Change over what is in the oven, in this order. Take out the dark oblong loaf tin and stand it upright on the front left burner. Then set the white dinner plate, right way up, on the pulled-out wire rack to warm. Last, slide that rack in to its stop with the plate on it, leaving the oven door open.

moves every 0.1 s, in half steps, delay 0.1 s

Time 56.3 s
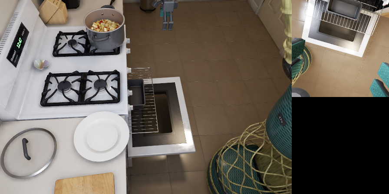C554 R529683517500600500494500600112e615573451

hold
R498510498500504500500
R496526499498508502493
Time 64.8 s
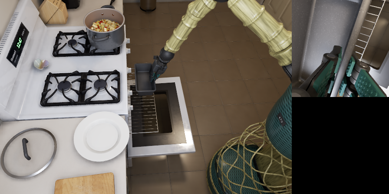C554 R515777500466594498594534506009e581616485

R500394465e518426387
R493396463e519434383
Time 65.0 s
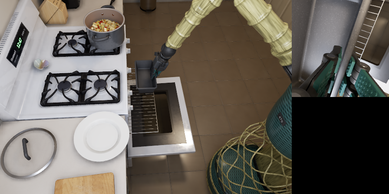C554 R516767497466594497594534506009e583607474

R487396460e521444380
R478400457e521456382
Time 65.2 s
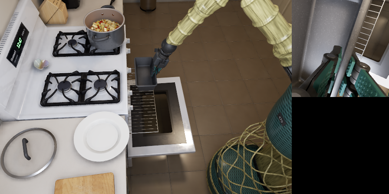C554 R515756493466594497594534506009e585600461

R468402457e520468385
R458406457e517478393
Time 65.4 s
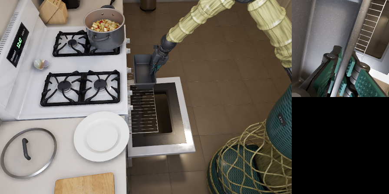C554 R512745488466594497594534506009e587595448

R445416455e511492404
R435428455e503506416
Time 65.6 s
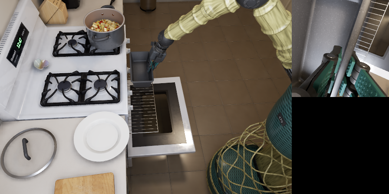C554 R507736484467594498594533506009e589593436

R423440457e491518430
R415452459e482528446
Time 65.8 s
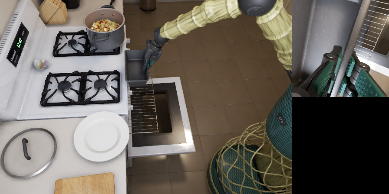C554 R500729479467594498594533506009e589594426

R407466460500500502500e474538460
R404478463e466548472
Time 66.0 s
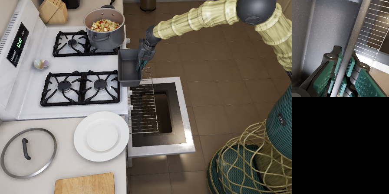C554 R490724475467594498594533506009e587597419

R398488466e462554481
R398494466e457558489
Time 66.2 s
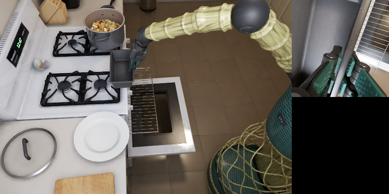C554 R479722471468595498594532506009e584602415

R399500468e457562496
R401504469e454566502
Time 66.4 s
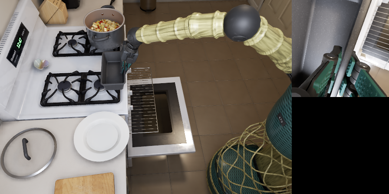C554 R468722467468595498594532506009e579609413

R414514477e459562510
R432518484e466552514
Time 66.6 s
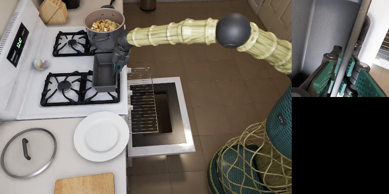C554 R458723464468595498594532506009e574617413

R458522493499502504500e474540513
R479524498e482526511
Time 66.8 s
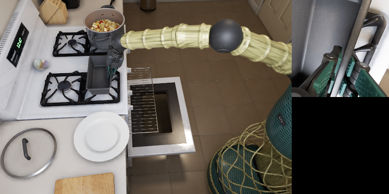C554 R451726462468595498594533506009e570623414

R494524501e492512510
R500518500
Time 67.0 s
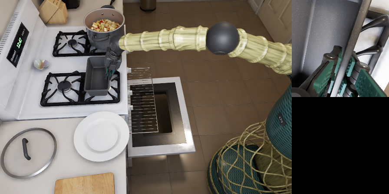C554 R449729462467594498594533505009e568627415

R502510500
hold
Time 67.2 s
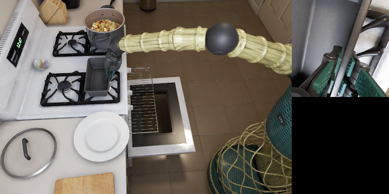C554 R449730462466594498594534505009e568627415

hold
R500498500
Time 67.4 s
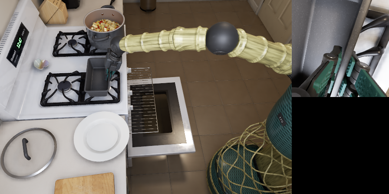C554 R449730462466594498594534505009e568627415

hold
R500498500500500502500
